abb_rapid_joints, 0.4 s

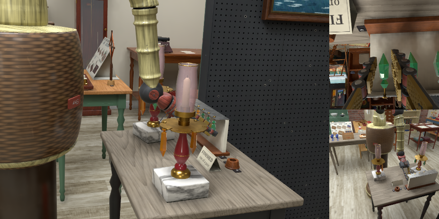R joints -50 45 76 50 18 -50 -3, 507 462 92, 70 46 -54, -55 84 0, 27. Torso joints 472. Base. Camera 683 -865 524, -25 93 -26, 96 27 6
MoveAbsJ [-49.9,45.3,76.5,49.6,18.4,-49.6,-3.1], vmax, fine, tool0;
g_MoveTo 26.9;
Set_torso [471.7];
Set_base [0.0,0.0,0.0];

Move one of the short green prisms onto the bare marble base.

MoveAbsJ [-49.7,45.1,76.4,49.8,18.3,-49.4,-3.1], vmax, fine, tool0;
g_MoveTo 13.5;
Set_base [0.2,-0.1,0.0];
